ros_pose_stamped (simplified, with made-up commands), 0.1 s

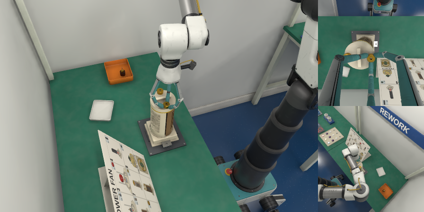R 480 -132 251, 0 0 -100, 46 89 0, 18, tips 0 -15 199, 14 7 199, -14 8 199. Base. Camera 701 428 979, -20 -60 -78, -96 29 3
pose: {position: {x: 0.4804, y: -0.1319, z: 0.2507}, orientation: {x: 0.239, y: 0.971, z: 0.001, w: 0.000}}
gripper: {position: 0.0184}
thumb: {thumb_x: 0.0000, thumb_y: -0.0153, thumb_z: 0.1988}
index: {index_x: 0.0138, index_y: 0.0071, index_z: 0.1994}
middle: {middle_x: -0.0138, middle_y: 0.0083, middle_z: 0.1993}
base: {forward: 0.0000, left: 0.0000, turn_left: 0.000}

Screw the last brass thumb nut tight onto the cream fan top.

pose: {position: {x: 0.4814, y: -0.1321, z: 0.2516}, orientation: {x: 0.520, y: 0.854, z: 0.001, w: 0.000}}
gripper: {position: 0.0038}
thumb: {thumb_x: 0.0000, thumb_y: 0.0011, thumb_z: 0.1930}
index: {index_x: -0.0101, index_y: -0.0038, index_z: 0.1894}
middle: {middle_x: 0.0075, middle_y: -0.0050, middle_z: 0.1899}
base: {forward: 0.0000, left: 0.0001, turn_left: 0.000}
